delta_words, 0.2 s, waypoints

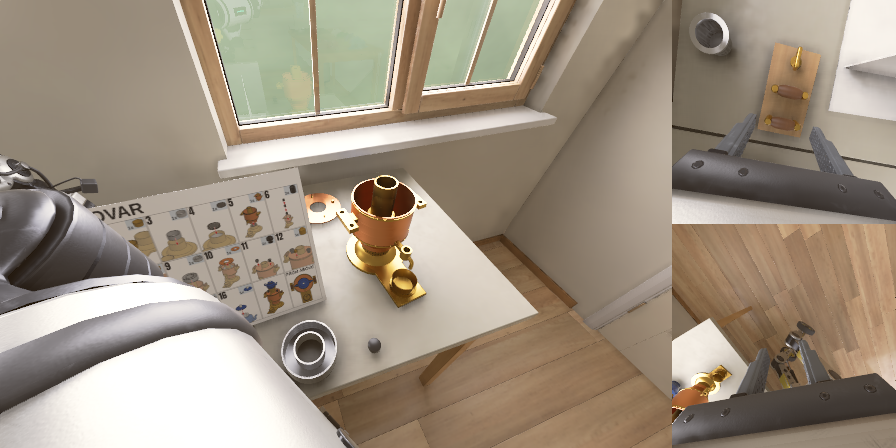R 425 163 -75, -1 100 0, 4 0 -100, 42. L -542 449 384, 24 97 7, 29 0 -96, 75. Base. Head 40 45. Camera 527, 0 70 71, 100 0 0

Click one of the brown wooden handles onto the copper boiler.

R right 0 L left 1 down 20 away 1 tipaway 0 B500500500
